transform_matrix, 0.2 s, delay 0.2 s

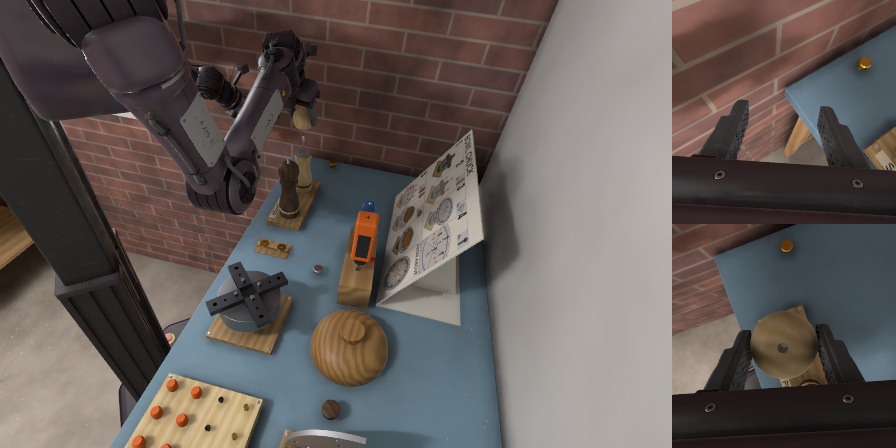R 441 143 248, 35 24 -91, 57 -83 0, 53. L 393 341 157, 73 16 -67, 22 -98 0, 59. Base. Camera 88 -668 680, 38 63 -67, 89 -45 8
right matrix: 0.748 0.565 0.349 0.441 0.514 -0.825 0.235 0.143 0.421 0.003 -0.907 0.248; gripper: 0.053
left matrix: 0.653 0.216 0.726 0.393 0.148 -0.976 0.157 0.341 0.743 0.005 -0.670 0.157; gripper: 0.059
base: 0.000 0.000 0.000

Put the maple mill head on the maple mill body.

right matrix: 0.747 0.564 0.351 0.441 0.509 -0.825 0.244 0.140 0.428 -0.004 -0.904 0.231; gripper: 0.048
left matrix: 0.653 0.216 0.726 0.393 0.148 -0.976 0.157 0.341 0.743 0.004 -0.670 0.157
